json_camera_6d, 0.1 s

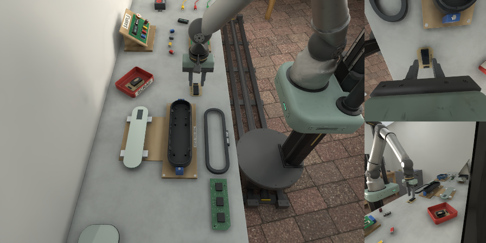R 56 -152 935, 0 59 81, -100 -1 0, 34. Camera 709, 0 -59 -81
{"arm": {"position": [0.056, -0.152, 0.935], "rotation": [-0.013, 0.808, -0.590, -1.000, -0.013, 0.004], "gripper": 0.034}}

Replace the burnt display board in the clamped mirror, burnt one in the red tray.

{"arm": {"position": [0.055, -0.141, 0.951], "rotation": [-0.013, 0.807, -0.590, -1.000, -0.013, 0.003], "gripper": 0.034}}
